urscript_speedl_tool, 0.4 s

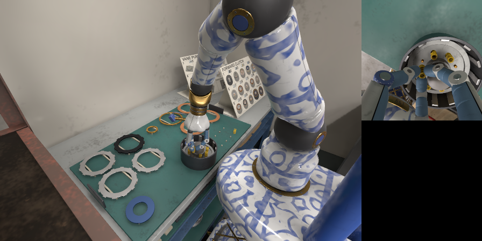R 48 468 534, -7 99 -7, 61 10 79, 8, tips 0 -11 146, 11 6 147, -11 6 146. Base. Camera 562, 0 54 84, 100 1 0

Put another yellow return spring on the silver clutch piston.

speedl(in_tool([-0.001, 0.003, 0.036, 0.00, 0.00, 0.00]), a=5)
rq_move(255)
set_thumb([0.000, 0.000, 0.000])
set_index([0.000, 0.000, 0.000])
set_middle([0.000, 0.000, 0.000])
set_base([0.000, 0.000, 0.000])
